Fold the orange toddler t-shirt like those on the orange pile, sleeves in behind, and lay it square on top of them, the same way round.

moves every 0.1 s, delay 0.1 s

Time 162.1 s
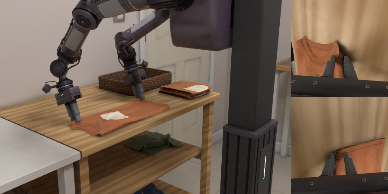C517 R492628663527593476571464439020e530521646 L432628588531591474431541560019e455521559

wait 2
R502498499501500501500 L501498498500500501500
R501498500502500502500 L500498499501500502500
R500497501502500502500 L500497500502500503500
R500497502502500502500 L499497501503500503500
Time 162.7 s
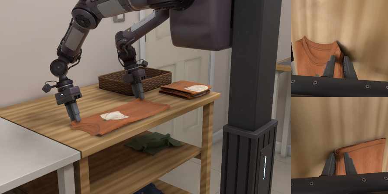C517 R492628663526594478571466438020e532520648 L431628588529592475430539560019e453519557

R500497501502500503500 L498496500503500503500e497502495
R500496501502500503500 L498495500503500503500e496502494
R499495501503500503500e504501505 L499495500503500503500e495498493
R499494502503500503500e506501505 L499494501503500503500e495495494
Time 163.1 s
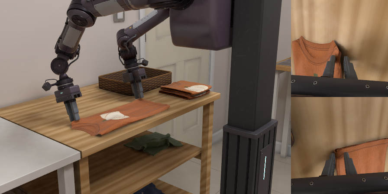C517 R491627664522596481573471438020e535518652 L429627589525594479429533562019e450518552

R500493501503500503500e506498507 L499493502503500504500
R499492501503500504500 L500493501503500504503
R500491501503498504500 L500491501504498504500
R500489500504497505504 L501489500504496505505
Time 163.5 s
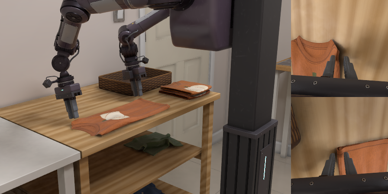C517 R489624666516598486574478437020e540515657 L428624590519597483427526563019e445513546

R501486498504495505500 L502486500504495506500
R500484498503494505500 L502485500504495506500
R500489499502496503500 L501489500503496503500
R501496499
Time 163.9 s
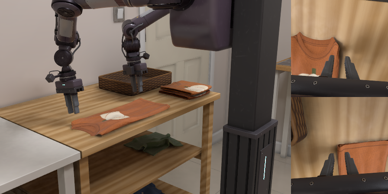C517 R489618665510599492580487442024e545509662 L429618591512599490420515559024e442509538

L501500500500500500500
hold
hold
L502498499
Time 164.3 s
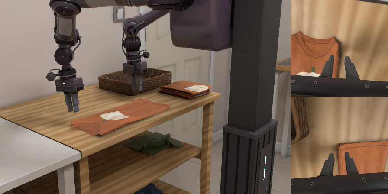C517 R489618665510599492580487442024e545509662 L428619591512599490420515558024e442509538

hold
hold
hold
hold
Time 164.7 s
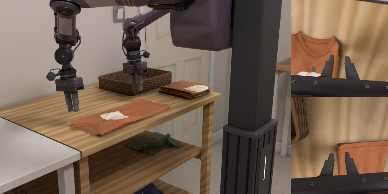C517 R489618665510599492580487442024e545509662 L429618591512599490420515558024e442509538

hold
R501500500 L501500500
hold
R501500500 L501499500
hold
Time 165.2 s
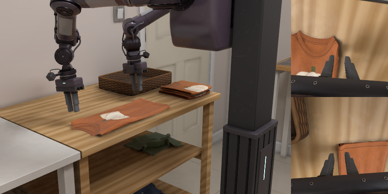C517 R489618666510599492580487442024e545509662 L428618592512599490420515558024e442509538

hold
hold
R501496499500498501503 L502497499500498501503
R501494498501497502504 L503494499501496502504
R500492498501496502500 L505493499501495502500
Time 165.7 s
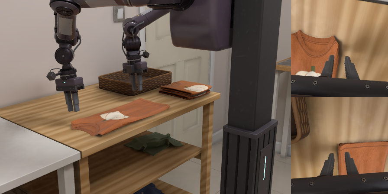C517 R489617665509599493582488444028e546508662 L429617592511599491418514556026e441508537

R500492497501494502503 L505492498501495502504
R500491497501494502500 L506492498502494503500
R500491497501494502503 L507491499502494503503
R499491496501493503500 L507491498502493503500
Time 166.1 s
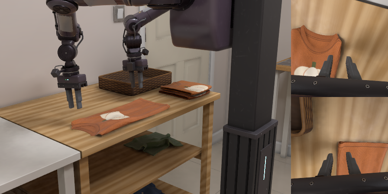C517 R488614664507600495587492451034e548506664 L431614591508600494413509549033e440507532

R499492496502492503503 L508492498502492504503
R498494496502491503500 L510494499502491504500
R498496495501490502503 L511495498501491503503
R497497494500489501500 L512497498501489501500
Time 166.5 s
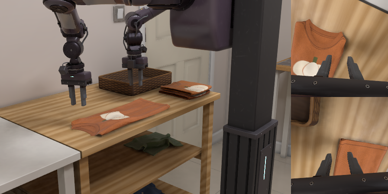C517 R487611663503600498593496463040e549503664 L435611591503600498407503537039e439506528

R496497493500488501500 L514498498500488500500
R495498491500487501500 L516498497500487501500
R494498490501486501505 L519497497500486501505
R493497489501486501500e487495491 L520498496500486500500e500501500
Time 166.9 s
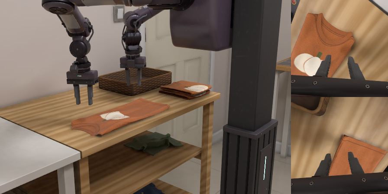C517 R484611659502600499598498483045e547502663 L442611590502600498402502517044e438507525

R493497488500486500503 L521498497500486500503
R491498487500485500500 L522498497500485501500
R490499486500484501503 L524499497500484501503
R490498485500484501500 L524498498500484500500
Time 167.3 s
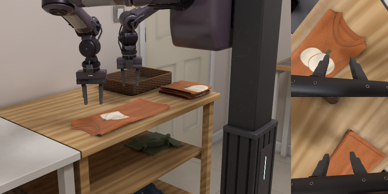C517 R480610654502600499600498506051e542500660 L451610589501600499400501494050e438509524

R490498485500484501503 L525498498501484500503
R489498485500485501500 L525499499501484501500
R489499483500485501503 L525499500500484501504
R489499483500484501500 L524499501500484500500
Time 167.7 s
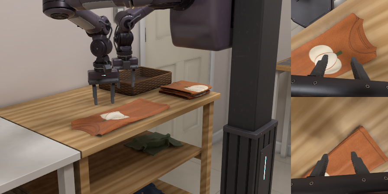C517 R475609646501600499595499530057e537499656 L462610589500600500405500470057e439511526

R490499484500484501500 L523499502500484500500
R490500483500485500500 L523500503500485500500e504505514
R489501482499486499500 L524501505500487501500e504504516
R488502480498488499500 L524502507500488501500
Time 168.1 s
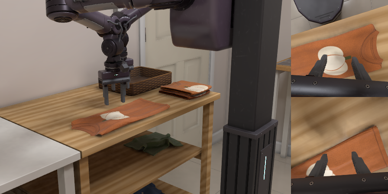C517 R469610639501600499586499551057e531499650 L471610591500600500414500449057e440514531

R488504479498489499500 L526504509500489500500
R488506479498489499500 L526506511500489500500
R488506479499489499500e484515481 L525506512500489500500
R489507481499490499500e487518481 L523507511500489500500
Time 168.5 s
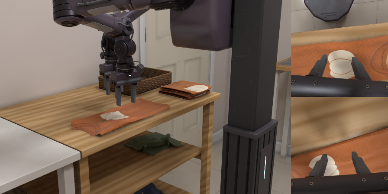C517 R463612630504600497576499565057e525502642 L482613596500600500424500435057e444518539

R491508484498490499500e488518482 L519508509500490500500
R494508487498490499500e491517484 L515508507500491500500
R497507491498491499500e493515487 L511507505500491500500
R499507495499494499500 L506507503500493500500
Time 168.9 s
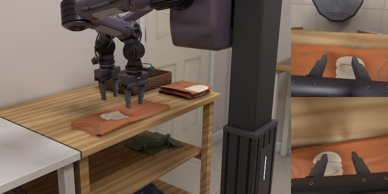C517 R460616624506600495565500576057e521509636 L489616599500600500435500424057e447522545

R501507498500497500500 L503508501500496500500
R502507498500498500500 L501508500
R503508499e499514495 L501508500
R503508499e500513496 L501508500
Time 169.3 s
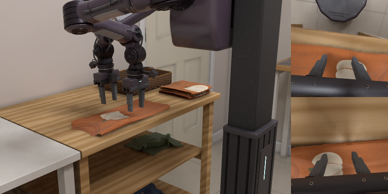C517 R460620623507600495562500578057e520513634 L489620600500600499438500422057e448525546

R503508499 L500508501
R503507499 L499507501501500500500
R503506499 L499506501
R503506498 L499506500
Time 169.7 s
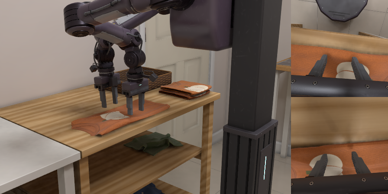C517 R461623623507600495562500578057e520515633 L488624600500600500438500422057e449526545

R503505498 L499505501
L500503501
R502500500
hold
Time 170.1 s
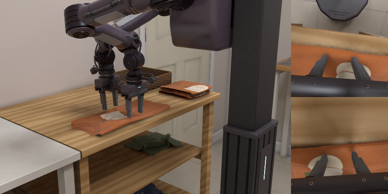C517 R461625623507600495562500578057e520516633 L488625601500600500438500422057e449527546

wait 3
R501500500 L501501499
R501502500 L501502499
R502504500 L501504499
R502505500 L501505500
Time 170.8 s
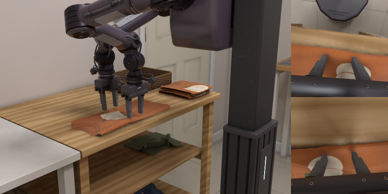C517 R461626623507600495562500578057e520517632 L488626601500600500438500422057e449528545

R502506500 L501506500
R501505499e501512494 L501506500
R501504500e500512494 L501505500
R503504500e501509495 L501503500
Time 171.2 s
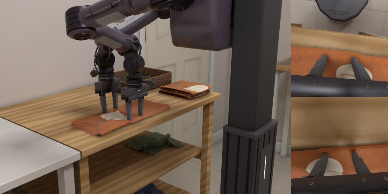C517 R461629622507600494562500578057e520521631 L488629601500600500438500422057e450529546

R502501500
hold
hold
hold
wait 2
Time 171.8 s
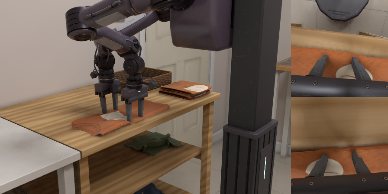C517 R461630623507600495562500578057e520522630 L488630601500600500438500422057e450529546

R502498500
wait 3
R502500500 L501500500
R503501500 L501502500
R503502499 L502503499
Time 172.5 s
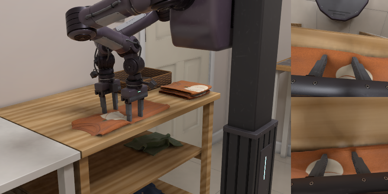C517 R461630623507600495562500578057e520522630 L488630601500600500438500422057e450530546

R502503499 L502502499
R502503500 L501502500
R502502500
hold
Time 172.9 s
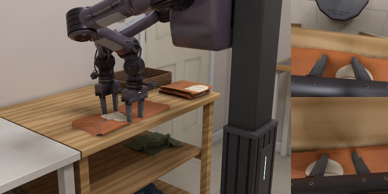C517 R461631623507600495562500578057e520523630 L488631601500600500438500422057e450530546

L501502500
R502502500
hold
R502502500500500500490 L501502500500500500490
R502502500500500500490 L501502500500500500490
R502502500500500500490 L501502499500500499490
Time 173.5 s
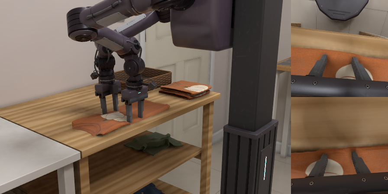C517 R461631623507600495562500578057e520523629 L488631601499600500438500422057e450530546

R502502500500500500490
hold
L502503500500500500494
L502502500
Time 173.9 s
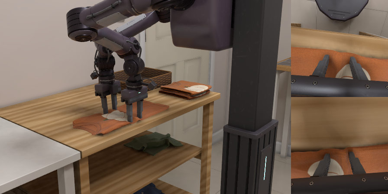C517 R461631623507600495562500578044e520523630 L488631601500600500438500422048e450530546

hold
hold
hold
hold
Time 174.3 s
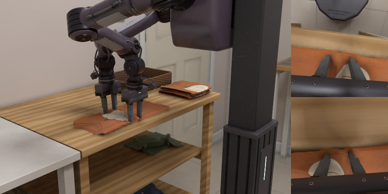C517 R461631623507600495562500578044e520523630 L488631601499600500438500422042e450530546

hold
R503502499500500500490 L501503500500500499490
R503502499500500500490 L501503500500500499490
R502502499500500500490 L501502499500500500494
hold
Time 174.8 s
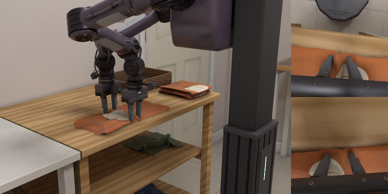C517 R461631623507600495563500578044e520523630 L488631601500600500438500422028e450530546

hold
R503502500500500500490
R503503500
R503503500500500500503
